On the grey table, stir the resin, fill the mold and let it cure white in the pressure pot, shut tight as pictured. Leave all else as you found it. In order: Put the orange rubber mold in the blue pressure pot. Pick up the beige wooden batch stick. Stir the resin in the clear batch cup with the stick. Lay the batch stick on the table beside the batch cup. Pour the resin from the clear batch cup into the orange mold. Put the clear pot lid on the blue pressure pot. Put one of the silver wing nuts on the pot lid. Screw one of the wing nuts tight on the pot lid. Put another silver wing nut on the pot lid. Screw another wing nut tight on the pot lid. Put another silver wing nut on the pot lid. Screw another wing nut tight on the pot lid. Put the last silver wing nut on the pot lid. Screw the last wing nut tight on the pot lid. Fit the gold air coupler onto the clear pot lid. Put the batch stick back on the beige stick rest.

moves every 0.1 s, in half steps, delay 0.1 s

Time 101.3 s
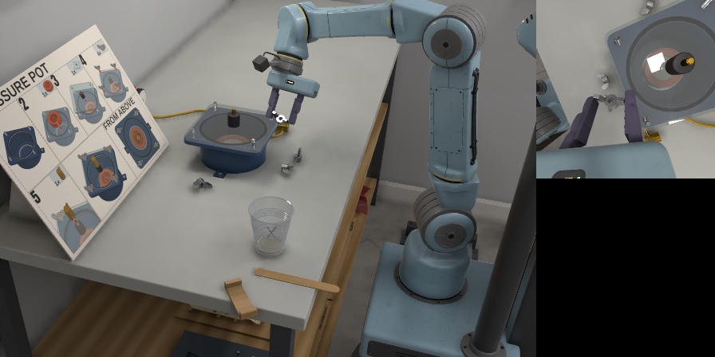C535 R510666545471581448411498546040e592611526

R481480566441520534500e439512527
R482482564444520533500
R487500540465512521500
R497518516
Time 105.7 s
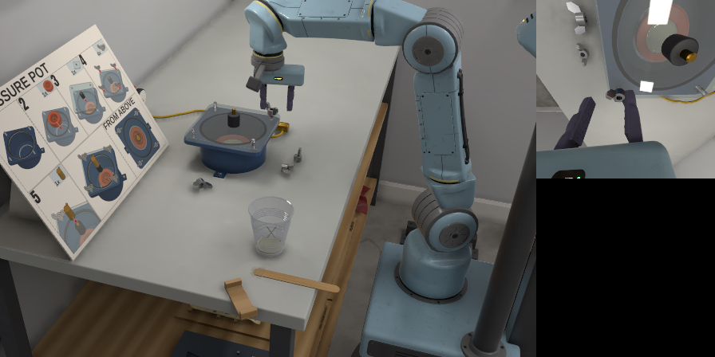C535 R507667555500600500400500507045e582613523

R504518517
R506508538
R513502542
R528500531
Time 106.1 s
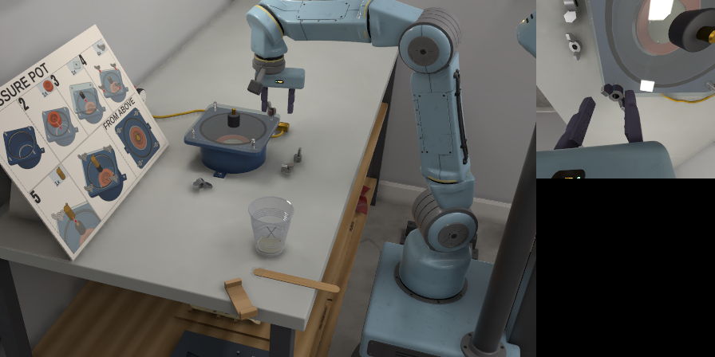C535 R508670560500600500400500508045e581613524

R538500513
R542500497
R536500477
R520500455
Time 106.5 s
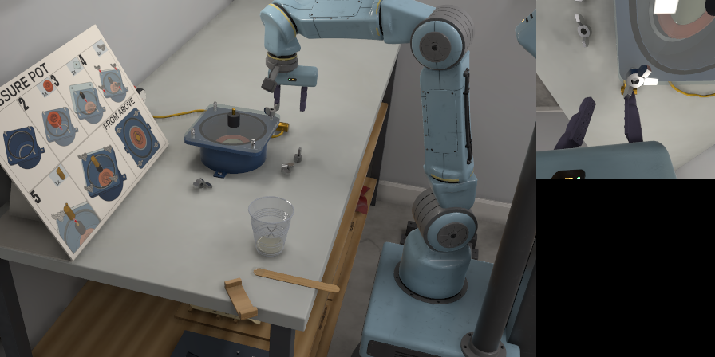C535 R516670562500600500400500508045e587612525

R499500451
R485500456
R472500471
R457500488
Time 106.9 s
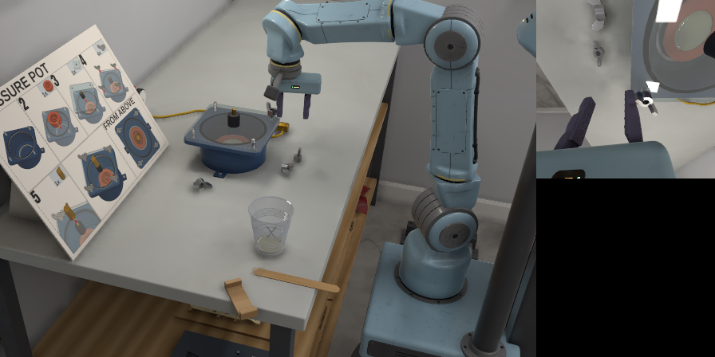C535 R516670553500600500400500508045e592611524

R456502506
R467502521
R483500537
R498500553
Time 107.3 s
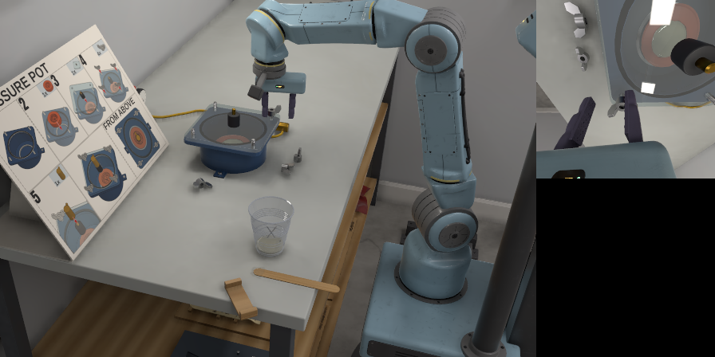C535 R508670555501600500400501507045e583612523

R517500551
R533500534
R541500509
R540502495
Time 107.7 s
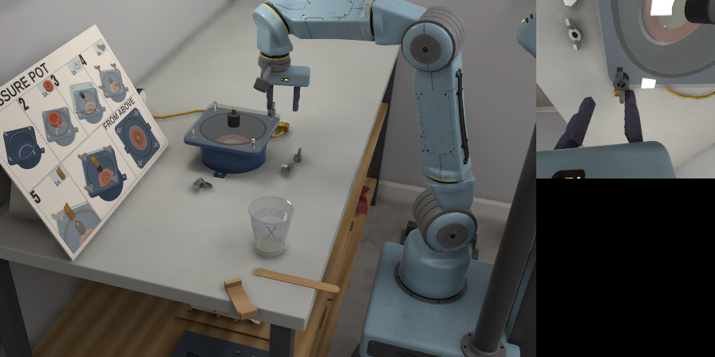C535 R512671563500600500400500507045e583612525

R532500474
R517500452
R498500446
R481500457
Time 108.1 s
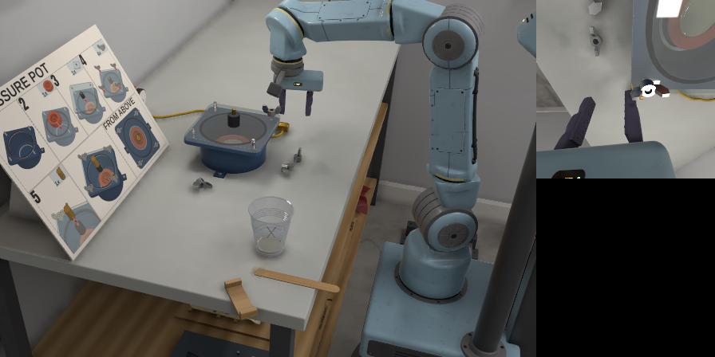C535 R518671556500600500400500508045e592611524

R469500475
R457500492
R457502509
R468502526
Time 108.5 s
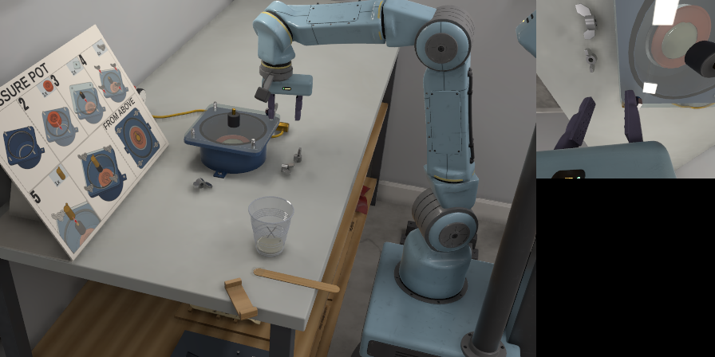C535 R510671552500600500400500508045e587612523

R487500540
R503500552
R520500549
R535500528
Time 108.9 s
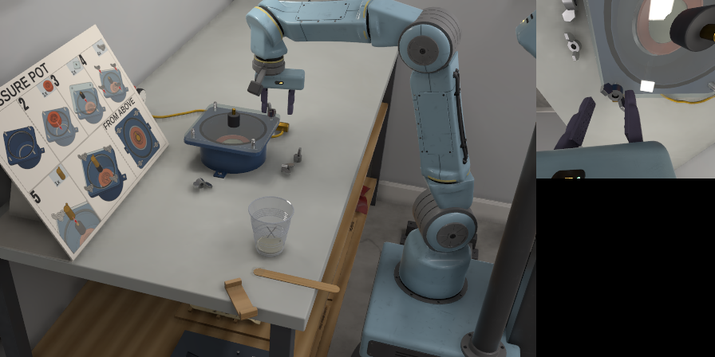C535 R508671561500600500400500508045e581613524

R542500505
R541500491
R528500474
R510500453
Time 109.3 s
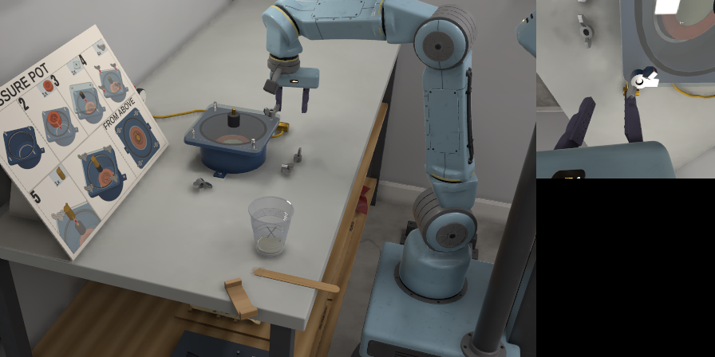C535 R516671562500600500400500508045e588611525

R494500445
R481500457
R468502479
R456502496
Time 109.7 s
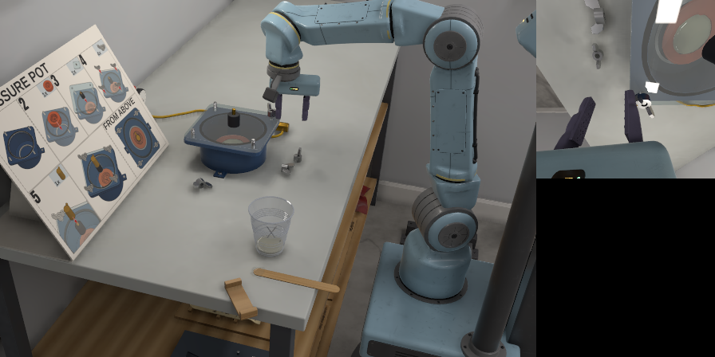C535 R515671552500600500400500508045e591611524

R458502513
R473500531
R490500545
R505500550
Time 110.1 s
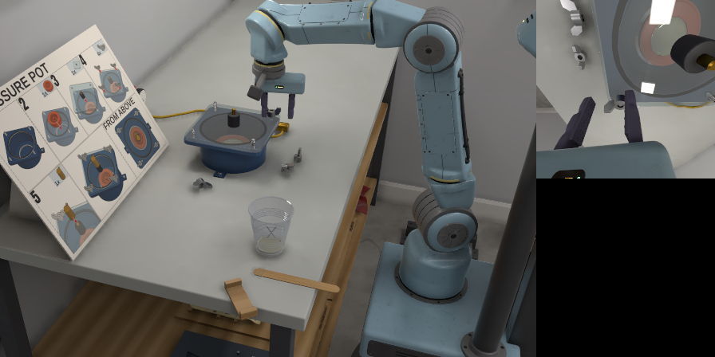C535 R508671555501600500400501508045e583612524

R521500544
R538500525
R544500504
R539500488
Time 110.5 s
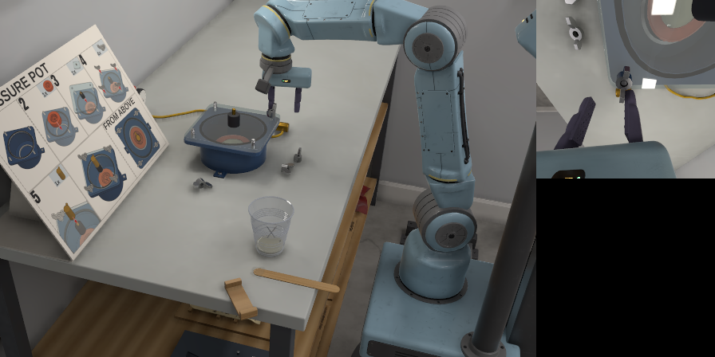C535 R513671563500600500400500508045e584612525

R525500469
R507500450
R491500447
R478502460
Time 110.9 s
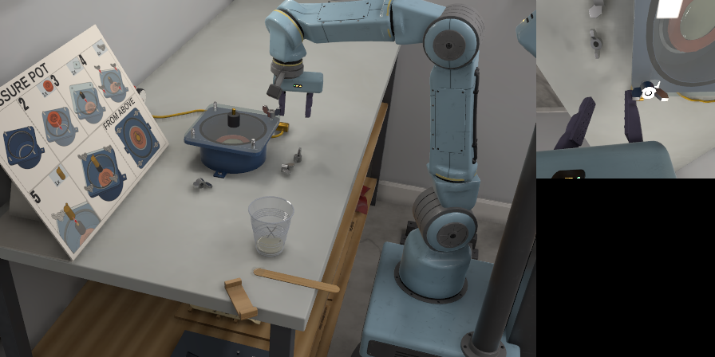C535 R517671556500600500400500508045e592611525

R467502480
R456502496
R460500516
R476500534e462508498
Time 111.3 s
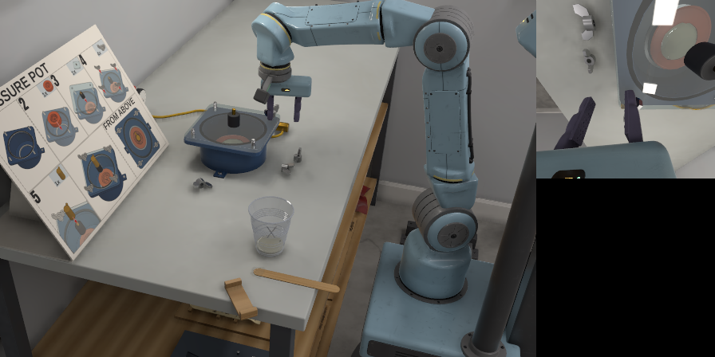C535 R510672552501600500400501508045e587612524

R489500539
R499500524
hold
hold
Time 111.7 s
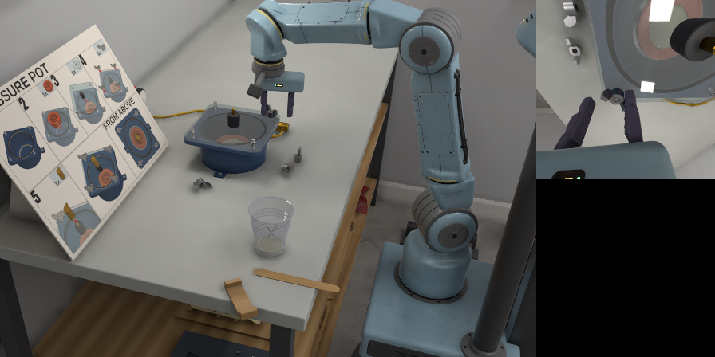C535 R508672558500600500400500507045e581613523

R506502501500500500460
R510504500500500500460
R508502500500500500460
R504502499500502500464
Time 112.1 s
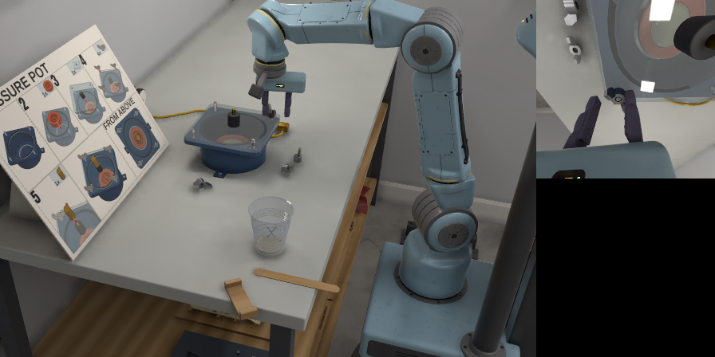C535 R508672558500600500400500507030e582613523

R506502499500510500500
R506502499500520500500
R506502501500534500500
R506502501500546500500
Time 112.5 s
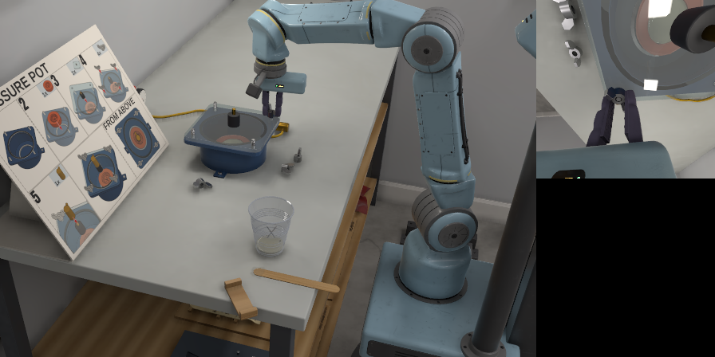C535 R509672558500600500402500517016e582613523

R505502503498552500500
R505502503498552500500
R503502503500544500500
R503502503500536500500
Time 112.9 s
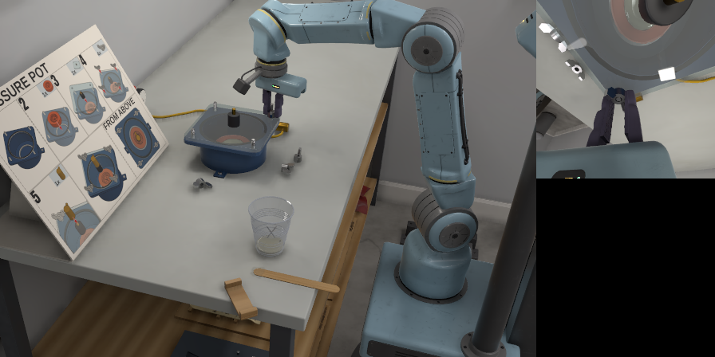C535 R509672559500600500414500552016e582613523

R502502502500520500500
R502502500500508500500
hold
hold
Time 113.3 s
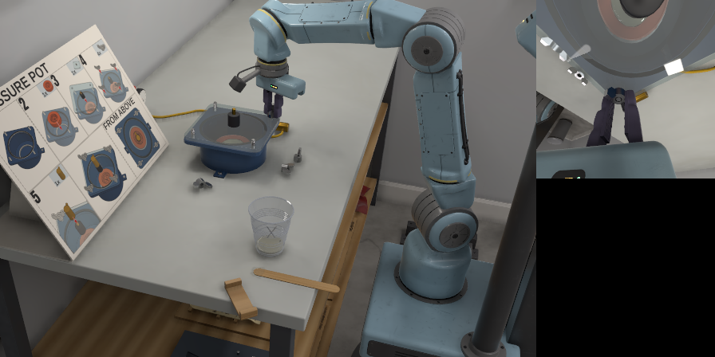C535 R509672559500600500421500561016e582613523

R500502500500496500511
R500502500500490500500
R500500500500484500500
R500496498500484500500
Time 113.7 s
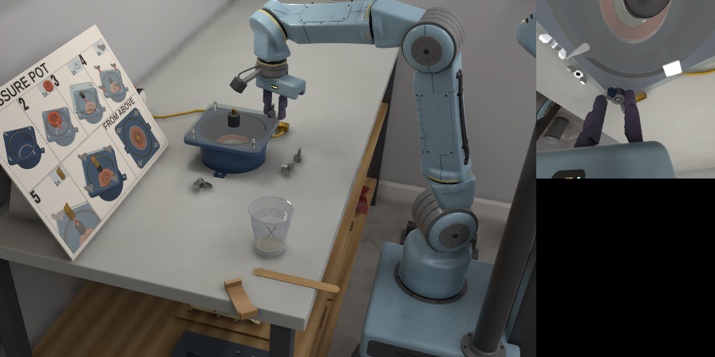C535 R509672559500600500418500557027e582613523

R498476500500490500500
R493454494500492498500
R478448470507476495500
R460462442516458493500
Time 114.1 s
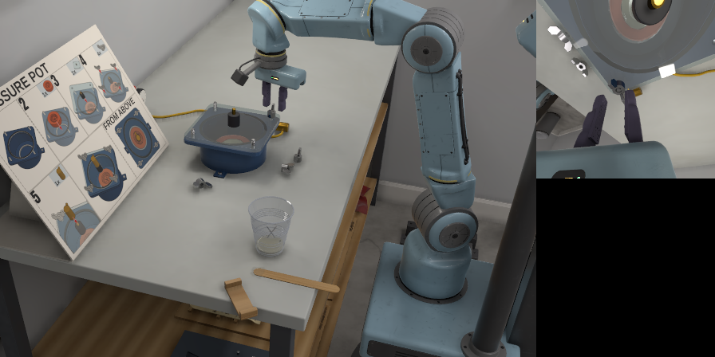C535 R509667558500600500414500551027e582613523

R444478418522444493500
R435490406526438495524
R427496396525436497500
R427498398525438499500
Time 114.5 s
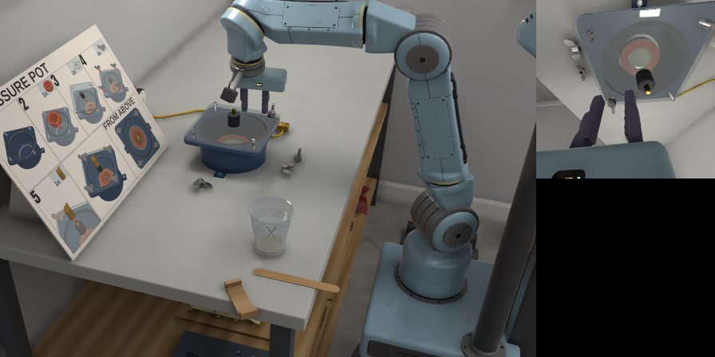C535 R498661542501599516401499514031e577614518

R425500397524440503500
R425502397523442505500
R433512407521448507500
R444530422517456506500
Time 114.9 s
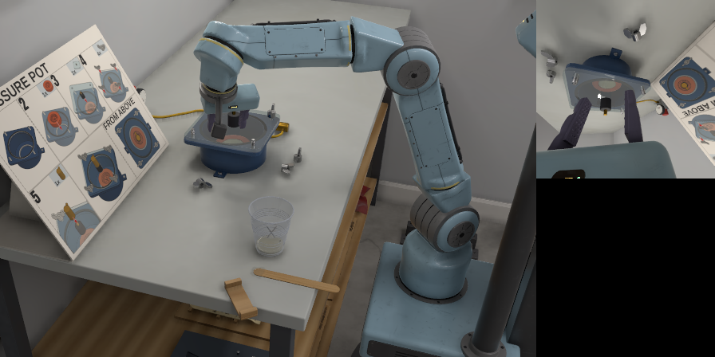C535 R482661520489594532405500469051e568617510

R464558451511472505500
R483584476505486503500
R495582495
R500568500
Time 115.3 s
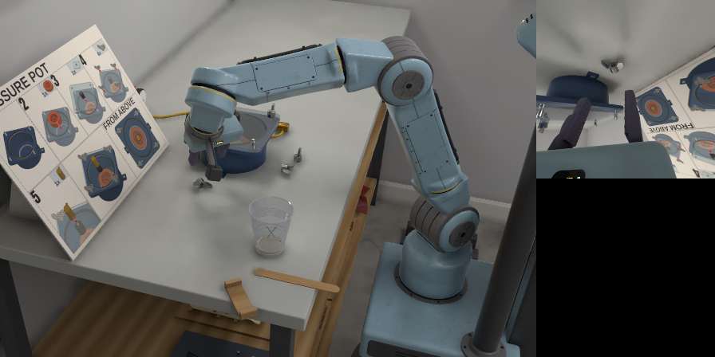C535 R473673508478591537415501448051e564620504

R500538500
R500512500
hold
hold
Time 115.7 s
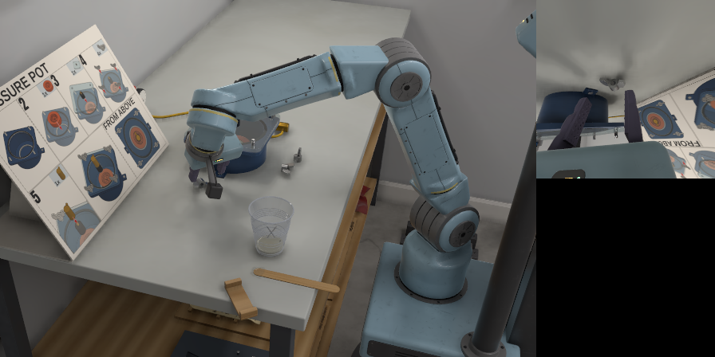C535 R473682508478590536415500447051e563621504

R496512507500502500500
R493526513500506500500
R490538516500506500500
R491538514500506500500
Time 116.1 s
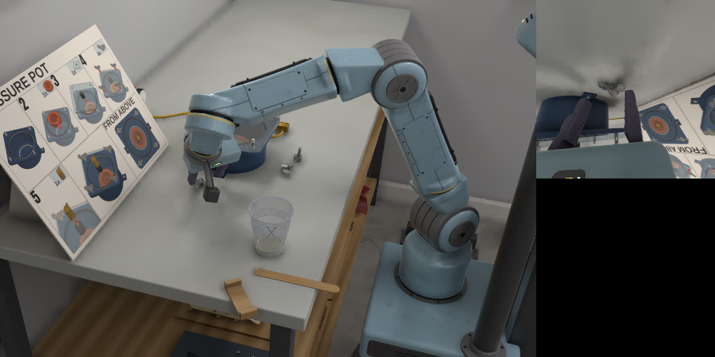C535 R472685509479590537414500449051e562621504

R493532511e488508491
R497520505
hold
R500508502498500500483
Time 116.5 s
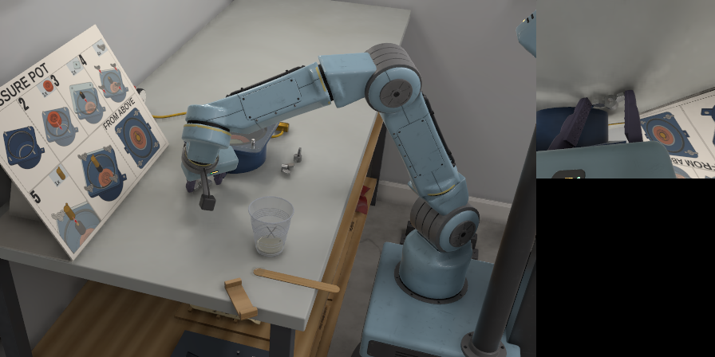C535 R471691511479590538413500451051e559623502

hold
hold
hold
R496508499
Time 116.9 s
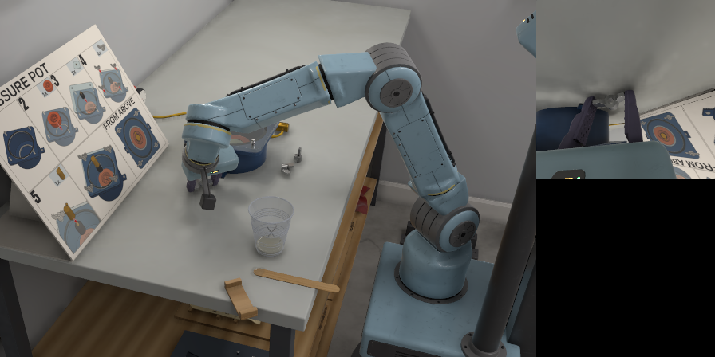C535 R471691512480591537413501451041e559623503

hold
hold
R498508500500500502490
hold
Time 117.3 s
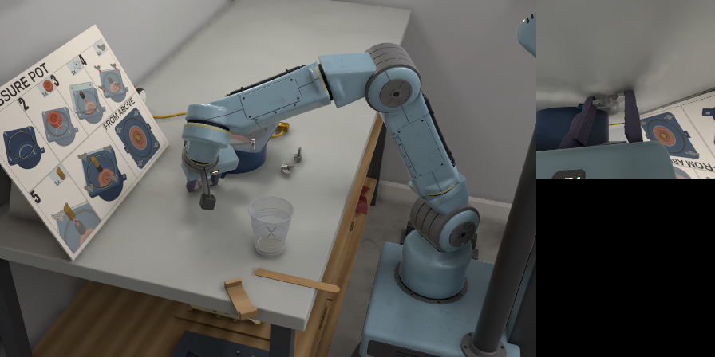C535 R471691511480591537413501451041e559623503

hold
hold
hold
R498488502494508501500
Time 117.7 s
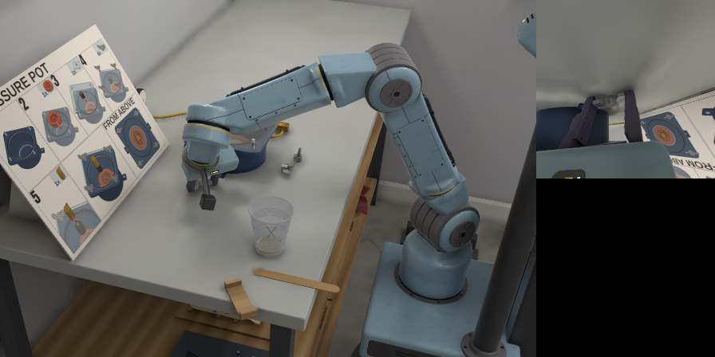C535 R471691511480590537413500451041e559623502

R499470504488518499500
R504456511476538497500
R507454514464554496500
R507456516458562497500
